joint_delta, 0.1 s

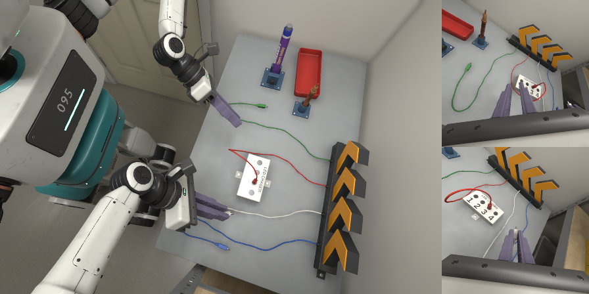R joints 118 32 -123 131 -126 72 81, 485 -137 141, 66 -4 -75, 32 -89 33, 11. L joints 109 52 -116 138 -139 60 -48, 479 129 154, 69 -24 -69, 26 -80 54, 21. Torso joints 310. Camera 498 -187 749, -7 35 -93, 98 17 -1

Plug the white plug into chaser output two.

R565456500476563465283490 L475560524499517505650500
